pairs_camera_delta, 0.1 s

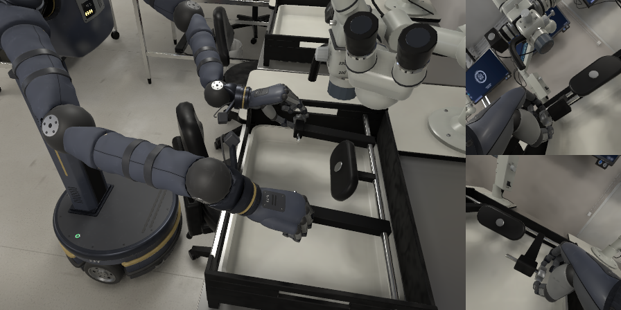R 115 134 704, 27 57 77, 96 -6 -28, 20, tips 15 23 124, 15 71 126, 6 44 74, -10 40 66, -22 40 59. L 170 -95 957, 76 56 34, -63 49 60, 20, tips 15 -23 124, 15 -71 125, 6 -43 74, -10 -40 66, -21 -39 59. Camera 698, 0 -74 -67

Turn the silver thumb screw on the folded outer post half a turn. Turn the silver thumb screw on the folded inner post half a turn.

R: rotation rx=-0.2 ry=+0.2 rz=-0.2 grip=-4 thumb thumb_x=+0 thumb_y=+2 thumb_z=+0 index index_x=+0 index_y=-3 index_z=+0 middle middle_x=+0 middle_y=+0 middle_z=+0 ring ring_x=+0 ring_y=+0 ring_z=+0 little little_x=+0 little_y=+0 little_z=-1 | L: position x=+0 y=+0 z=+0 rotation rx=+0.0 ry=-0.3 rz=+0.3 grip=-4 thumb thumb_x=+0 thumb_y=-4 thumb_z=+0 index index_x=+0 index_y=+2 index_z=+0 middle middle_x=+0 middle_y=-1 middle_z=+0 ring ring_x=+0 ring_y=+0 ring_z=+0 little little_x=+1 little_y=+0 little_z=+0
